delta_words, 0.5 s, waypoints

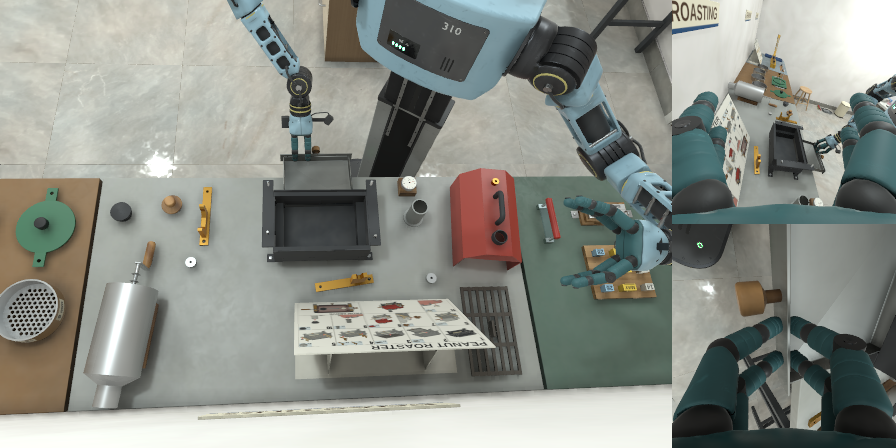R -14 1172 649, 4 86 -52, 5 -52 -85, 1, tips 19 -8 131, 19 9 131, -19 10 131, -19 -7 130. L 447 670 229, -100 7 6, 3 -32 95, 112, tips 19 66 131, 19 -66 131, -19 -66 131, -19 66 131. Base. Camera 2026, 7 93 35, 100 -8 0

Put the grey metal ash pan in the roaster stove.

R right 5 up 8 near 8 tipaway 2 cw 1 close 1t500518491i500468478m500468479r500525485 L right 0 B500500500
